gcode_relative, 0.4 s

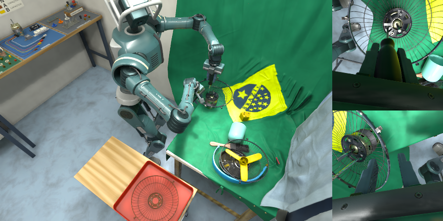R 383 -61 896, 28 30 -91, -62 -67 -41, 35. L 449 43 976, 0 -1 -100, 93 -36 0, 29. Base. Camera 328 -888 1820, -11 61 -78, 99 14 -4

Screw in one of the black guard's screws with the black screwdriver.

T2 G91 G1 X0.4 Y-0.2 Z-5.5 A0.1 B-0.2 C-43.2 S0.0
